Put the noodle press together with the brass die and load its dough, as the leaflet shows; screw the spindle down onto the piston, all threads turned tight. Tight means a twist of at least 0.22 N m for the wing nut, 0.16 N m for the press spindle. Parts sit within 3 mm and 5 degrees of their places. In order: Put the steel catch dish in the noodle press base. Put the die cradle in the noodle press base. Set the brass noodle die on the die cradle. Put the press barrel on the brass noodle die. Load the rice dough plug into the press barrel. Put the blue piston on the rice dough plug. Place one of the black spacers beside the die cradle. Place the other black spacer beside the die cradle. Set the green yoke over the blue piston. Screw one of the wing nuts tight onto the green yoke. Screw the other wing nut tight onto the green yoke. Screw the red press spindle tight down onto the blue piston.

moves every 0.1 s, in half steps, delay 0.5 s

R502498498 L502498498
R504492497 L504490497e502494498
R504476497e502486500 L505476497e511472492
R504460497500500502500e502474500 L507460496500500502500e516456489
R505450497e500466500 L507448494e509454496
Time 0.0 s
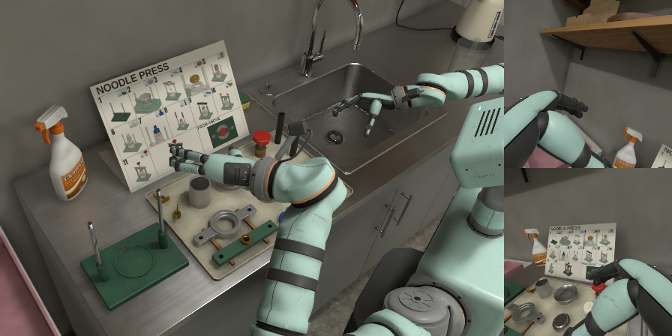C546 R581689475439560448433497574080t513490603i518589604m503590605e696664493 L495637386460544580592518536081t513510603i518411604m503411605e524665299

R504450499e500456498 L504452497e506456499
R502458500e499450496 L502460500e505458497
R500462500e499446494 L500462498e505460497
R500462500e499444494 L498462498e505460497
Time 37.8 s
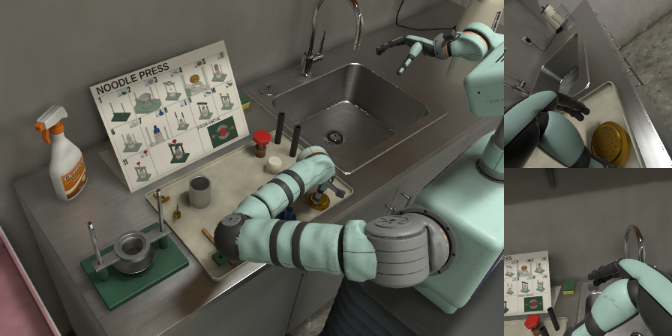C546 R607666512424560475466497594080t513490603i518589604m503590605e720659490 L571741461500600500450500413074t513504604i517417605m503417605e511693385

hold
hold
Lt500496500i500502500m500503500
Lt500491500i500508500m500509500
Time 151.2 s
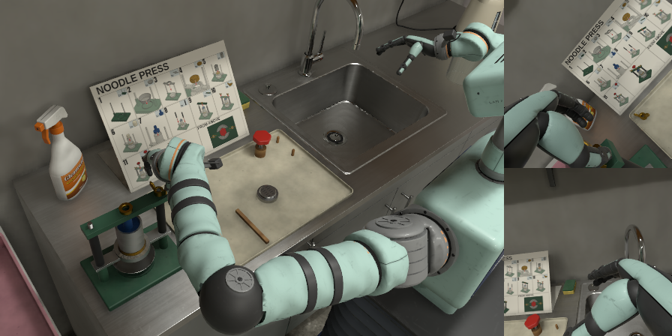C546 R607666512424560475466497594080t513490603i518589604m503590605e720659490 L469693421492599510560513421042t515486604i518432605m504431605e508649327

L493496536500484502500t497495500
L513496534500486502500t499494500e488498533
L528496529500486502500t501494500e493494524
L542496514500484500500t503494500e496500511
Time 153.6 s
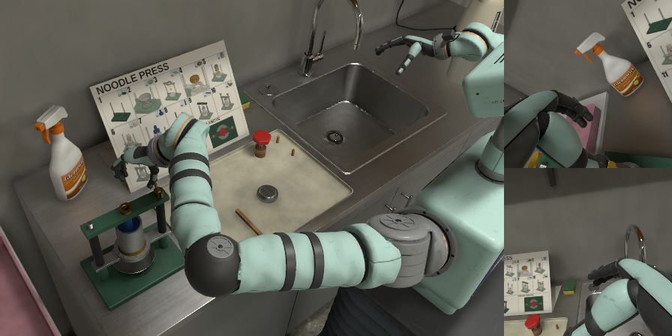C546 R607666512424560475466497594080t513490603i518589604m503590605e720659490 L459694424487599502598513483043t509487604i518432605m504431605e502652345

L488498460500486498500t498505500
L475498466500486498500t496504500
L467498476498484500500t494502500
L464498493498484500500
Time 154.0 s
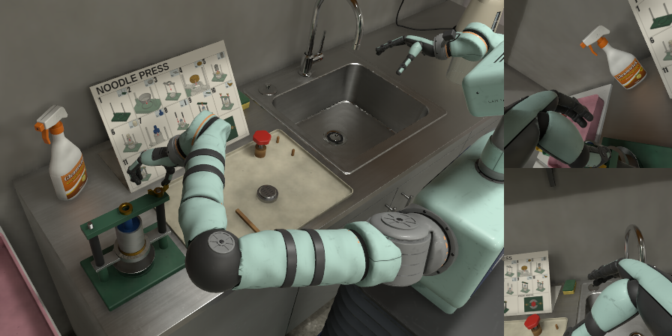C546 R607666512424560475466497594080t513490603i518589604m503590605e720659490 L466694421487599501599513493040t515485604i518432605m504431605e502651343

L467498509500486500500t495497500
L475498517500486502500t498495500
L488498521500488502500t500494500
L499494513t502494500
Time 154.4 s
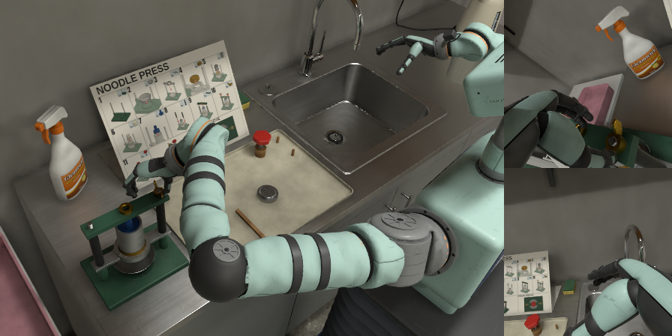C546 R607666512424560475466497594080t513490603i518589604m503590605e720659490 L463694413487599500599513504048t517492604i518432605m504431605e503650339

L504488501t504494500
L504476499t506495501
L504468499t506497501
L502476500t506498501
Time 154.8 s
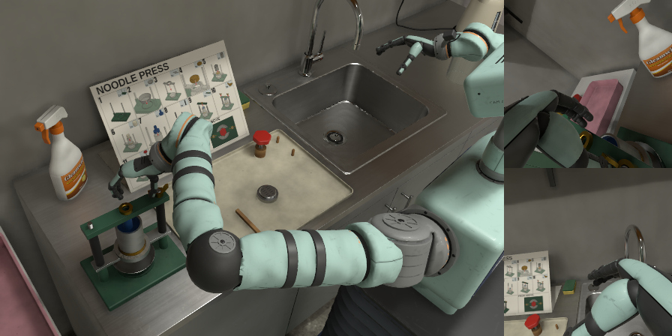C546 R607666512424560475466497594080t513490603i518589604m503590605e720659490 L456694414488599497598513517050t508494604i518432605m504431605e501651347

Lt503500500
Lt500502500
hold
Lt498502500
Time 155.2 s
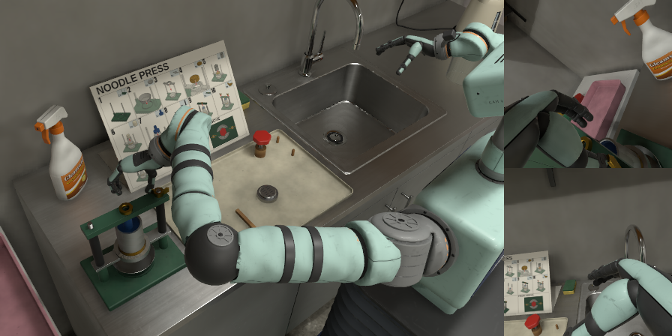C546 R607666512424560475466497594080t513490603i518589604m503590605e720659490 L456692415487599497597513519045t509489604i518432605m504431605e501651347

hold
L508496498502498498500t499498499i500501500
L520498500501494496500t500492499i500505500m500502500
L527498501503492493500t500496500m500504501
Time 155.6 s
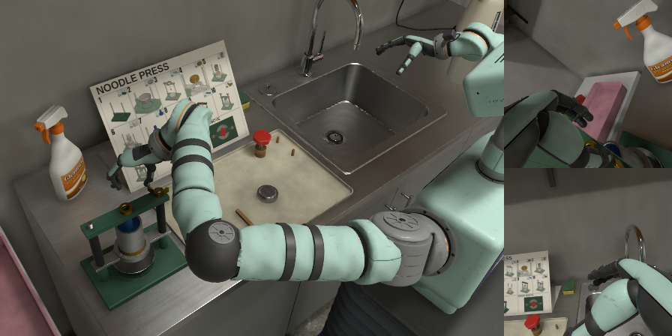C546 R607666512424560475466497594080t513490603i518589604m503590605e720659490 L456689415487599497597513519045t513489605i518432605m504431605e502650347

L531500502502492491500m500505500
L533500501502492489500t500498500i500504500m500505500
L531498502502492489500t500499500i500501500m500501500
L527498503502492491500t501489498i500506499m500503499
L523500501503492493500t500499500i500501500m500502500
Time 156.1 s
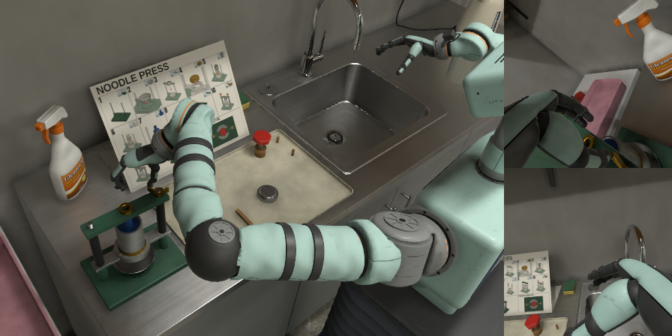C546 R607666512424560475466497594080t513490603i518589604m503590605e720659490 L460689416490600498597510522038t513484604i518435605m504433605e502649348

L516498501501472496500t500497500i500503500m500505500
L508498500501434496500i500500501m499500500e500466561
L504502501500432498500t500490498i500506499m500503499e505456562
L502508500498464502500t499500500i500501500m500502500
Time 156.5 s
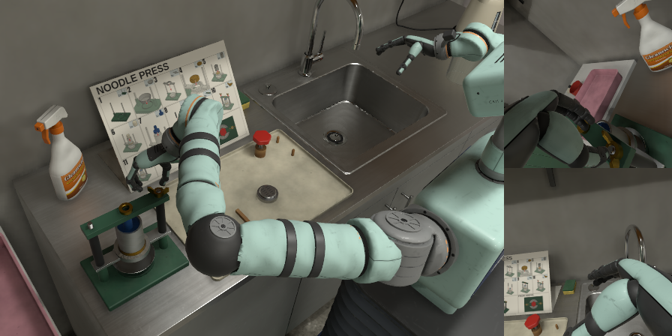C546 R607666512424560475466497594080t513490603i518589604m503590605e720659490 L467690416498600499596502528032t513482604i518439605m504437605e502647349

L500516498t500496499i500503499m500502500
L501522494t501490498i500507499m500504500
L501518494500524500500t500501501i500501501m500502501
L499508494502564498500t500497500i500502500m500502500
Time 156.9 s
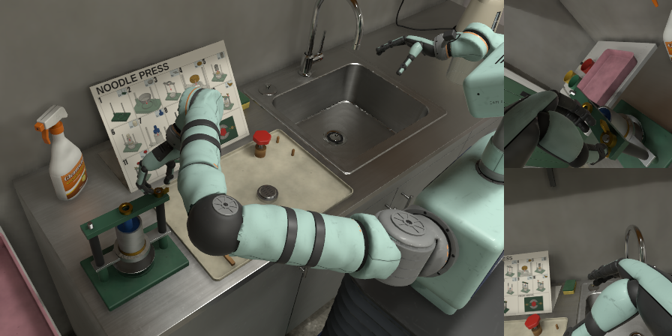C546 R607666512424560475466497594080t513490603i518589604m503590605e720659490 L469691417501600500579499561025t513478604i518442605m503440605e502641358

L499502494502592498500t500492498i500505499m500503499
L499500494500600500500t499491497i500505498
L497500495500602502500t498495498i500503499m500501499
L495500497502602500500t497499499i500502499m500498500
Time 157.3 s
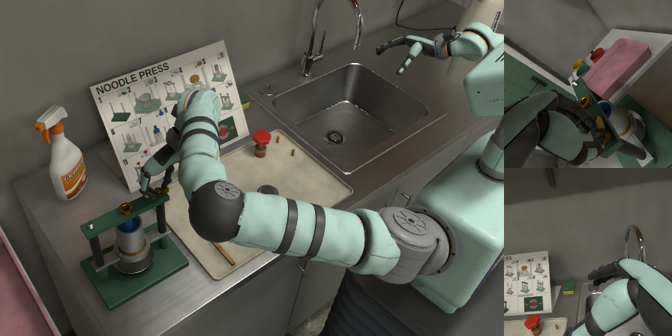C546 R607666512424560475466497594080t513490603i518589604m503590605e720659490 L469695417500600500578500562015t514472603i518446604m503443605e502642359

L495500497502602500500t497499500i500503500m500500501
L496498499502604502500
L496498501502604502500t495497500
L498500502502602500500
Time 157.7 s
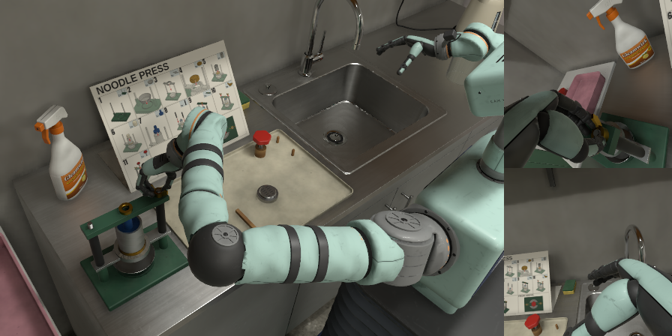C546 R607666512424560475466497594080t513490603i518589604m503590605e720659490 L469695416501600499600499500014t516472603i517445605m504446604e502647344

L498498502502588500500t492498500
L498498502502562502500t491500500
L501498504502538502500t490501500i503503500m500499500
Lt489501500i503501500
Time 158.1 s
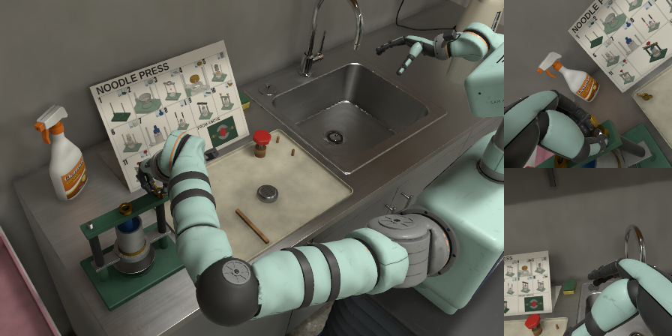C546 R607666512424560475466497594080t513490603i518589604m503590605e720659490 L468695416501600499571499430015t520473603i516444605m503446605e507648330

Lt488501501
L506498499t487501501
Lt487502501
L506500499498482500500t489503501i501500500m500499500
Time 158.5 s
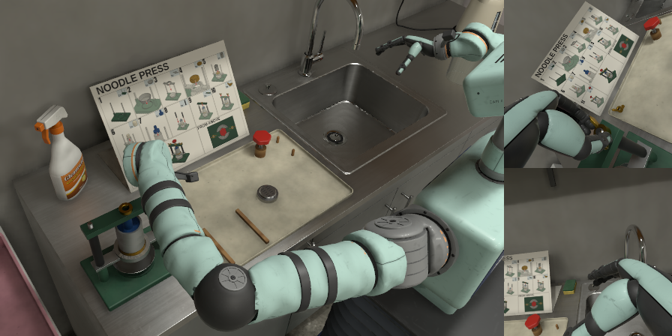C546 R607666512424560475466497594080t513490603i518589604m503590605e720659490 L467695417500600500524500403016t525473604i515445605m503446605e506651330

L508500498498440500500t489505501i501498500m500497500
L508500498498418502500t489507500i501495500m500495500
L508498498500418502500t492510500i501492500m500492500
L504484499502438502500i502492500
L500466500500472502500i501496500
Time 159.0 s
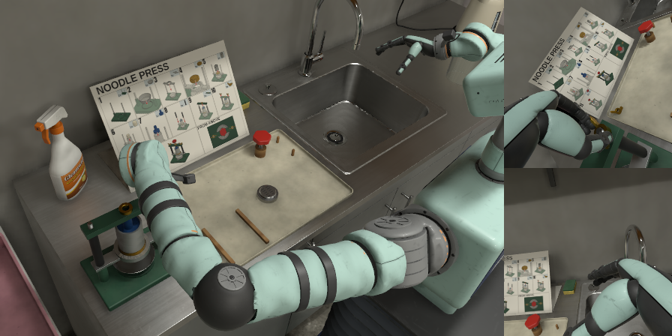C546 R607666512424560475466497594080t513490603i518589604m503590605e720659490 L467695417501600500529500404017t524474604i516445605m503445605e506651330

L501452504498496502500
L501442514499506506500
L500452529499512513500
L499476545497518517500e487498535
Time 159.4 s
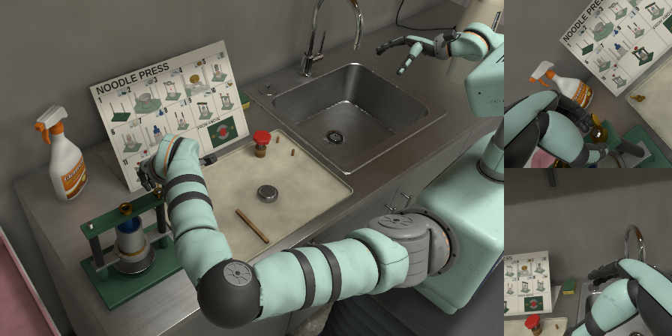C546 R607666512424560475466497594080t513490603i518589604m503590605e720659490 L468695417500600500573499432030t514482604i517439605m503439605e507648330

L496502560496522521500t500499500m500501500e483510544
L494520571495526524500
L495534575494528522500t500497500i500501500
L495542575492528520500t500493500i500504500m500501500
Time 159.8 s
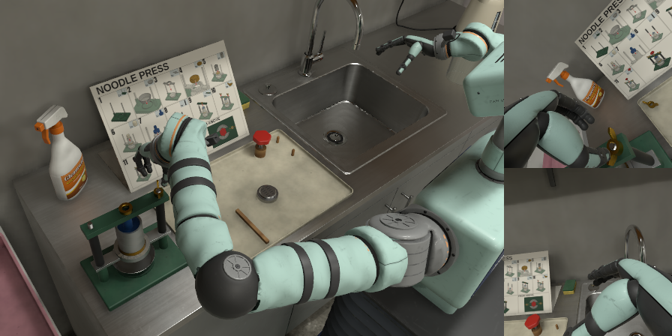C546 R607666512424560475466497594080t513490603i518589604m503590605e720659490 L467685419497600499576502435036t513485604i517436605m503436605e507646332

L495550573490528519500t500499500i500501500
L494560569489526515500t500501500
L494572560488522511500
L496586550489518506500t500502500
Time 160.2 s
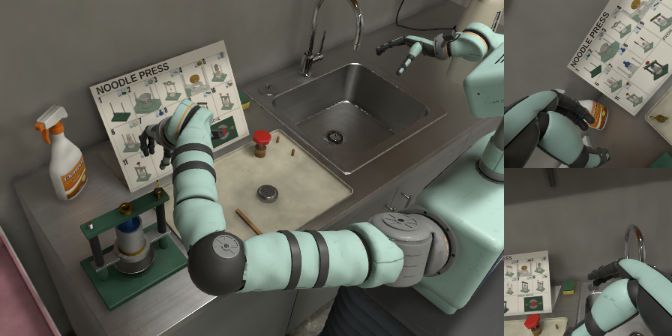C546 R607666512424560475466497594080t513490603i518589604m503590605e720659490 L466687434481598498562510422035t513484604i517436605m503437605e503649342

L497592533493514504500
L497596517496510503500
L501596506498504500500
L502592500497502496500
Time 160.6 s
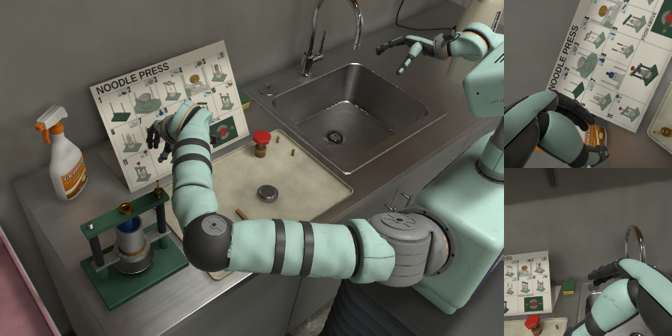C546 R607666512424560475466497594080t513490603i518589604m503590605e720659490 L464702451468595493542508410032t513483604i517438605m503438605e500660360

L502578498497500496500
L502556498497500496500
L502538498
L500522498498500498500
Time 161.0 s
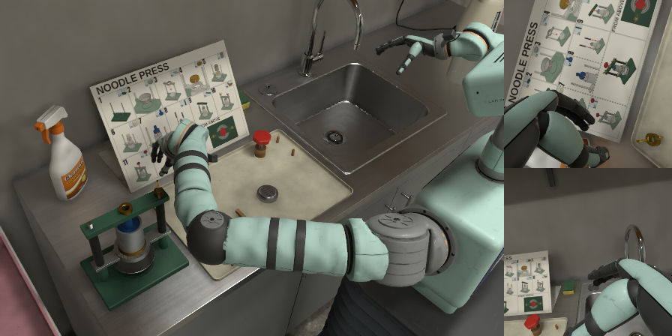C546 R607666512424560475466497594080t513490603i518589604m503590605e720659490 L463720457466594492535504406033t512484604i517438605m503438605e500668366

L502512498
L502504498
hold
hold
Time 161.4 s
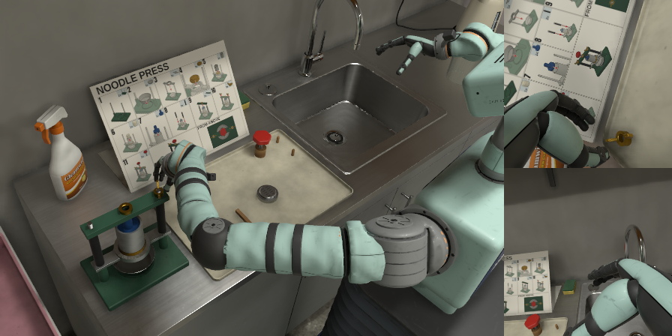C546 R607666512424560475466497594080t513490603i518589604m503590605e720659490 L463737457469595489535501406033t512484604i517438605m503438605e502678370

L502512498t500499500i500501500m500501500e501502506
L500526498t500496500i500502500
L500530498t500498500m500502500
L502530498t500498500m500501500
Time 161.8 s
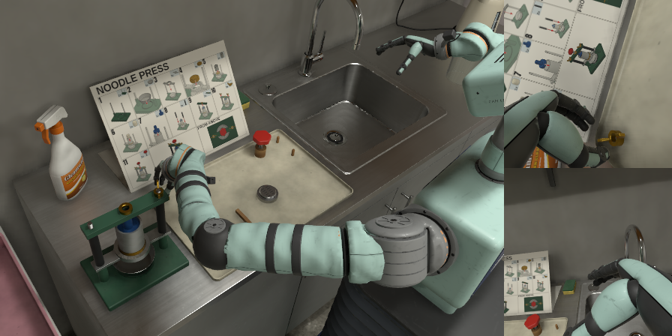C546 R607666512424560475466497594080t513490603i518589604m503590605e720659490 L463739457470595488535499406033t512484604i517438605m503438605e502679371

L502522498t501494499i500504500m500502500
L502512498t500499500i501500500m500499500
L502506498t500496500i500503500m500501500
Lt500502500i500499500
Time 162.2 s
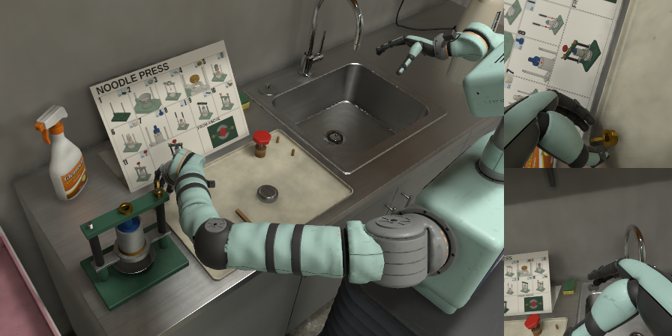C546 R607666512424560475466497594080t513490603i518589604m503590605e720659490 L463743457470595488535499406031t513482604i517439605m503439605e503680372

Lt500502500
Lt500499500i500502500m500502500
Lt500497500i501504500m500504500
L502500498500500500500m500504500
